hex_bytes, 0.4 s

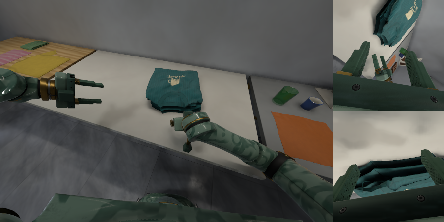R 80 440 287, -4 79 61, -100 1 -8, 100. L -270 302 329, 75 51 43, 36 -85 38, 59. Base. Camera 487, 0 78 62, 100 0 0

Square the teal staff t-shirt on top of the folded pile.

77F9829A594281F98B16E800800800800800800762800800800
